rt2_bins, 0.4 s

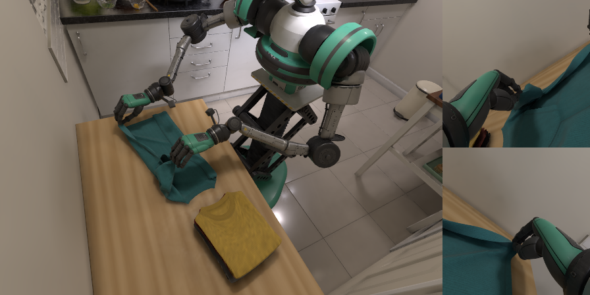R 650 -192 833, 61 4 -79, 79 1 61, 0, tips 12 47 121, 17 59 126, 4 56 126, -12 50 122, -27 51 110. L 563 90 863, 61 -3 -79, -79 5 -62, 0, tips 15 -52 120, 24 -56 126, 4 -48 122, -12 -49 122, -27 -51 109. Base. Camera 749 517 1485, -43 -49 -76, -82 56 11

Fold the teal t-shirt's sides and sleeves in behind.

0 129 128 128 128 137 128 255 128 128 128 128 128 128 128 128 128 128 128 128 128 128 128 148 133 138 128 144 131 255 128 128 128 128 128 128 128 128 128 128 128 128 128 128 128 128 128 128
